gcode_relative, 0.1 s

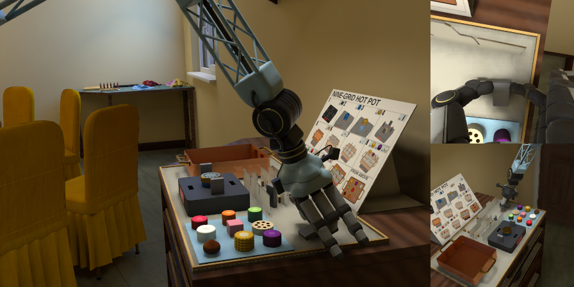R 816 -318 28, 35 -7 -93, -13 -99 3, 29, tips 0 -28 157, 30 105 172, 0 24 160, -30 105 172. Camera 254 -1009 424, 40 89 -23, 90 -42 -4

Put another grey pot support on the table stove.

G91 G1 X-1.2 Y0.3 Z0.9 A0.1 B-2.1 C0.0 S14.1
